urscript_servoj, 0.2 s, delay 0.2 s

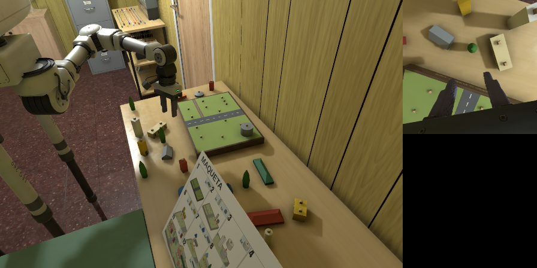R joints -77 101 88 122 73 86 95, 612 87 133, -9 -8 -99, -64 77 0, 46. Torso joints 608. Base. Camera 646 -781 686, 8 78 -62, 98 -16 -8
servoj([-1.3405, 1.7603, 1.5423, 2.1378, 1.2772, 1.5016, 1.6667])
rq_move(147)
set_torso([0.608])
set_base([0.000, 0.000, 0.0000])

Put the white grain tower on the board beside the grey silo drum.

servoj([-1.6997, 1.7480, 1.4742, 2.4054, 1.2139, 1.5156, 1.6482])
